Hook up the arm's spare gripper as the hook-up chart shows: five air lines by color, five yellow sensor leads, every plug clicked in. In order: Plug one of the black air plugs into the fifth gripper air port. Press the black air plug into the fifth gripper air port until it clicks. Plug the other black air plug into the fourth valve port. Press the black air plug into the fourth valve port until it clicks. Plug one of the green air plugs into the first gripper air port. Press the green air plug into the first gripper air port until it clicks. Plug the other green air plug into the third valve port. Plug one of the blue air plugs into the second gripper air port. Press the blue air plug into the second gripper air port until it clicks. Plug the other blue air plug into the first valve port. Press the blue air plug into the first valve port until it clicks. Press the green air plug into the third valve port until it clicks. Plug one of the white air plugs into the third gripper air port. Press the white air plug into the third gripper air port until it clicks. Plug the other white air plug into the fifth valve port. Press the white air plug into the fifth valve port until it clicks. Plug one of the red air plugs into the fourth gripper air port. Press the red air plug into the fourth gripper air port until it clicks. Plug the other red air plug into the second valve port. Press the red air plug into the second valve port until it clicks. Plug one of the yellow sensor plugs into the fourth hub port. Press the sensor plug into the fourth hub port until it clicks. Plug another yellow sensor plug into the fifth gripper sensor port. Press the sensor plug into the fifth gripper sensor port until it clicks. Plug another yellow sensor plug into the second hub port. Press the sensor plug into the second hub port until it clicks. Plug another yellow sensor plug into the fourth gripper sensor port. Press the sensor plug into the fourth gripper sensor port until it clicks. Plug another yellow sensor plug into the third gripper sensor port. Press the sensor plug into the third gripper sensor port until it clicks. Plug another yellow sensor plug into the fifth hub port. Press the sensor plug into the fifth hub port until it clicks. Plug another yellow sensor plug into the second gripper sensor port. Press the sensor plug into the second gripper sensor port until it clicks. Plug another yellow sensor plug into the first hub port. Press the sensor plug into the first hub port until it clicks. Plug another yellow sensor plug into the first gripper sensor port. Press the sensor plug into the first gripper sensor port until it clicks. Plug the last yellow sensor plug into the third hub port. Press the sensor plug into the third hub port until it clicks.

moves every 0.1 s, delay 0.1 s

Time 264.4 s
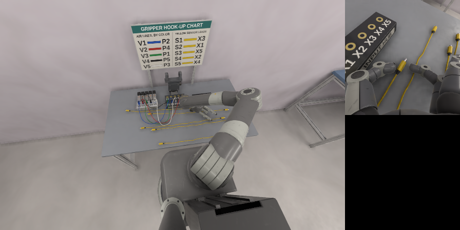C559 R569725406566569531553486416031t500472657i530622659m500526660r470625657e595621346

Rm500495500
Rt500503500i500503497m500495500r500500501
Rm500495500
Rt500503500m500495500
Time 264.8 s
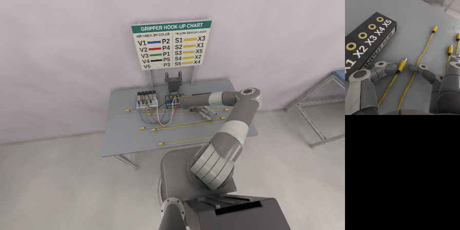C559 R569725406566569531553487416022t500476657i530621660m500521660r470625656e595621345

Rm500495500
Rt500503501m500495500
Rt500504501m500495500
Rt500499500m500499499
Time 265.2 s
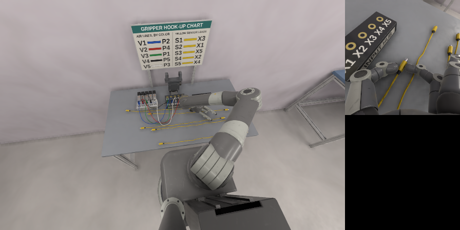C559 R569725406566569530553486416014t500478657i530621660m500516660r470626656e595621346

Rt500503499i500502498m500494497r500497502
Rt500503498i500500499m500493496r500496504
Rt500504499i500499500m500493497r500495504
Rt500504499m500494498r500493506
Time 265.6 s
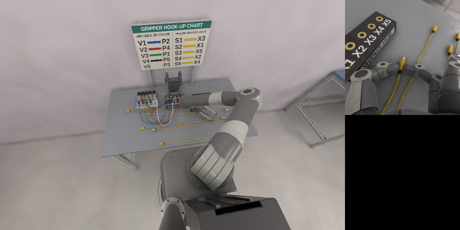C559 R569725405566569530553486416008t500480657i530619662m500511659r470625657e595621346

Rt500505499i500502499m500493497r500493506
Ri500503498m500492496r500493506
Rt500506498m500491496r500492506
R501500500t500507497i500500499m500490495
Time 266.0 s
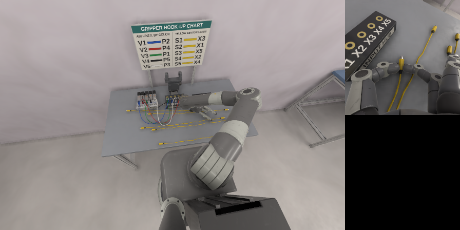C559 R569725405566569530553485416006t500481657i530617664m500511659r470623659e594621346

R501498500501499500500i500499501m500489494r500492506
R500495500502497500500t500508497m500488494r500492506
R500494500502494501500t500509496i500501499m500487493e510497492
R500496499501491501500m500486493r500493505e512498490
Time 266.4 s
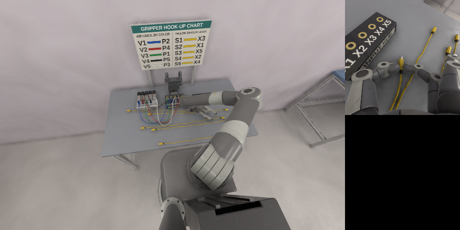C559 R569724405566569531555486417005t500482657i530615665m500511660r470617663e595620345

R500499499501490500500t500510495m500485491r500494504e512499490
R500502499500490500500t500511495i500500499m500484491r500493505
R499504500500492500500t500511494i500501499m500483490r500493505
R500505500501495500500t500512493i500501499m500482489r500493505
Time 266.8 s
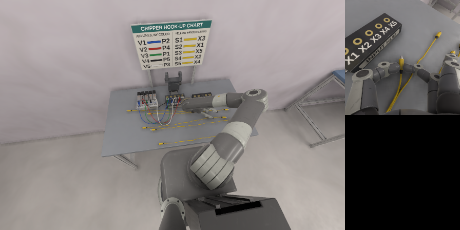C559 R568723405560569540566486426005t500482658i530612668m500511660r470612667e600619341

R500506500t500512493m500481488
R501505500501499501500t500513493r500494504
Rm500480487
Rt500514492m500479487
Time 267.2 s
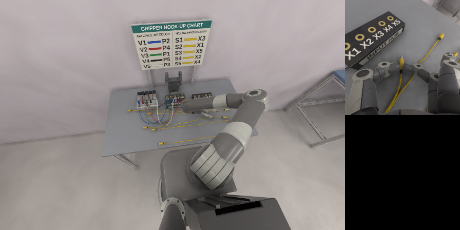C559 R568724405559569542569484429005t500482658i530608670m500511661r470612667e600619341

hold
Ri500505496m500478486r500494504
Rt500509494m500486490r500498501
Rt500500498i500513490m500500496r500505496
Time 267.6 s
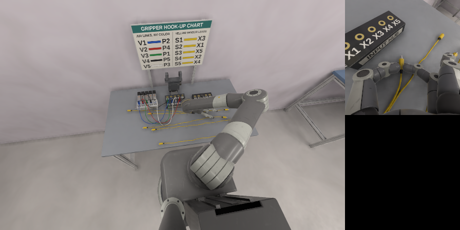C559 R568724405559569542569484429005t500482659i530608670m500511661r470612667e600619342

Rt500493501i500512491m500511499r500510492
Rt500492501m500513500r500512490
Rt500492500r500511491
Rt500495499i500505496m500505500r500508493
